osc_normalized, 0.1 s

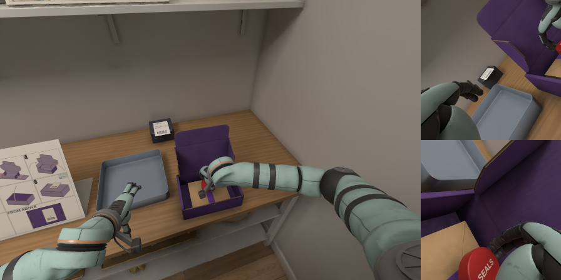R 482 -142 922, 2 -9 -100, 98 22 0, 46, tips 13 10 105, 18 69 105, 3 68 105. L 392 103 1014, 25 -6 -97, -93 25 -26, 81, tips 13 27 93, 18 -105 94, 3 -106 95. Base. Head -17 40. Camera 86 -25 1510, 71 -23 -66, -30 -96 1

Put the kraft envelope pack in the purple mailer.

[0.000, -0.001, -0.051, 0.000, 0.000, 0.000, 0.23, 0.000, 0.000, 0.000, 0.000, 0.000, 0.000, 0.000, 0.000, 0.000, 0.000, 0.000, 0.000, 0.000, 0.000, 0.000, -1.00, 0.000, 0.000, 0.000, 0.000, 0.000, 0.000, 0.000, 0.000, 0.000, 0.000, 0.000, 0.000, 0.000, 0.000]
